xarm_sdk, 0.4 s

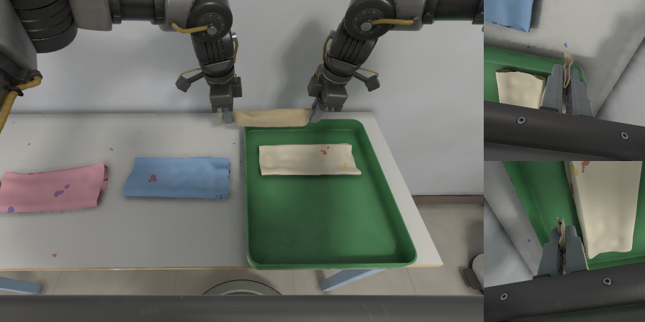R 581 -193 120, 3 11 -99, -100 -1 -3, 5. L 578 36 120, 3 -10 -99, 100 1 3, 6. Base. Head 0 55. Camera 122 0 566, 57 0 -82, 0 -100 0
right.set_servo_cartesian([580.6, -193.2, 120.1, -178.1, 6.3, -89.5])
right.set_gripper_position(42)
left.set_servo_cartesian([577.6, 36.2, 120.2, 178.3, 5.8, 90.4])
left.set_gripper_position(47)
base.move(0.0, 0.0, 0.0)
head.move(0.0, 55.1)

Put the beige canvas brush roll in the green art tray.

right.set_servo_cartesian([582.8, -254.1, 115.3, -178.1, 6.1, -89.5])
right.set_gripper_position(39)
left.set_servo_cartesian([579.9, -24.9, 115.2, 178.2, 5.8, 90.3])
left.set_gripper_position(40)
